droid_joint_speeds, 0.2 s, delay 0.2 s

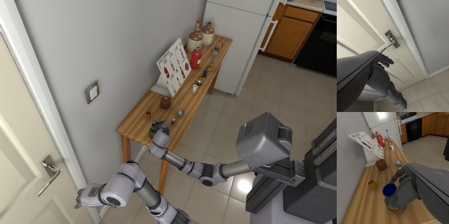R joints 30 -1 81 -53 -90 131, 607 -415 883, 68 -35 -64, -52 -85 -9, 23, tips 15 19 124, 23 71 126, 5 45 63, -12 43 56, -28 40 51. L joints 58 -19 89 -19 -110 0, 628 148 1062, 0 0 -100, -100 0 0, 96, tips 15 12 123, 26 -105 124, 5 -106 125, -16 -106 122, -40 -102 103. Torso joints 416. Base. Camera 352 398 1892, 16 -68 -72, -94 -32 9

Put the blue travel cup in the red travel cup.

[-0.05, 0.01, -0.07, 0.01, 0.08, 0.10, 0.92, -0.002, -0.007, 0.000, 0.000, 0.000, 0.000, 0.000, 0.000, 0.000, 0.000, 0.000, 0.000, 0.000, 0.000, 0.000, 0.00, 0.00, 0.00, 0.00, 0.00, 0.00, 0.00, 0.000, 0.000, 0.000, 0.000, 0.000, 0.000, 0.000, 0.000, 0.000, 0.000, 0.000, 0.000, 0.000, 0.000, 0.000, 0.000, 0.000, 0.000, 0.00]
